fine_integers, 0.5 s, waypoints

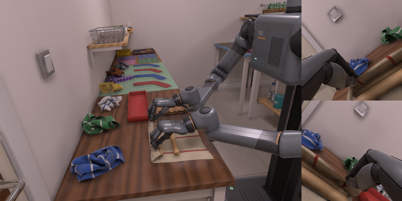R 620 -51 858, 59 1 -81, 81 2 59, 0, tips 15 40 124, 24 49 124, 6 50 125, -13 48 121. L 617 149 861, 58 2 -81, -81 -2 -58, 0, tips 15 -40 125, 24 -51 125, 6 -50 125, -13 -48 121. Base. Camera 632 783 1325, -1 -91 -41, -100 5 -8
61982,-5097,85830,18374,18924,6093,0,1540,3957,12436,2361,4867,12435,560,5010,12539,-1265,4802,12122,61748,14869,86089,-18857,18395,-5876,0,1512,-4012,12460,2385,-5148,12520,560,-5022,12484,-1262,-4752,12054,0,0,0

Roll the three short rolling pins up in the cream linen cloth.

61073,-5118,85480,18239,18779,6272,0,2010,6896,11158,2183,3225,11719,560,4149,12076,-1219,4799,12122,60830,14847,85657,-18732,18131,-6102,0,2026,-7101,11130,2189,-3290,11733,560,-4183,12064,-1303,-4730,12045,1,0,-10
